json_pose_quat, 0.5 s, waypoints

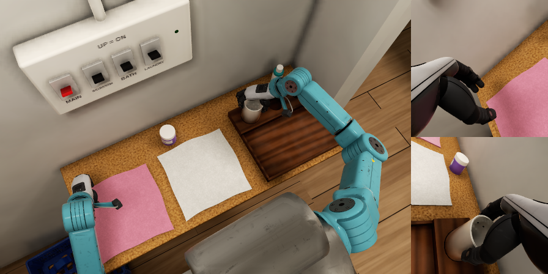R 532 -322 106, 1 1 -100, 71 70 1, 59, tips 14 9 125, 22 82 125, 4 84 125. L 476 267 164, 0 0 -100, -100 0 0, 46, tips 15 -16 125, 21 -78 125, 4 -77 125. Base. Camera 86 98 1214, 35 -19 -92, -46 -89 0
{"right": {"position": [0.532, -0.322, 0.106], "rotation": [0.002, 0.387, 0.922, 0.005], "gripper": 0.059, "thumb": [0.014, 0.009, 0.125], "index": [0.022, 0.082, 0.125], "middle": [0.004, 0.084, 0.125]}, "left": {"position": [0.476, 0.267, 0.164], "rotation": [0.000, -0.707, 0.707, 0.000], "gripper": 0.046, "thumb": [0.015, -0.016, 0.125], "index": [0.021, -0.078, 0.125], "middle": [0.004, -0.077, 0.125]}, "base": [0.000, 0.000, 0.000]}

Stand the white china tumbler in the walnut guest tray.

{"right": {"position": [0.532, -0.322, 0.093], "gripper": 0.043, "thumb": [0.018, 0.052, 0.114], "index": [0.020, 0.055, 0.119], "middle": [0.004, 0.067, 0.121]}, "left": {"position": [0.475, 0.267, 0.164], "gripper": 0.047, "index": [0.021, -0.077, 0.126], "middle": [0.004, -0.078, 0.126]}}
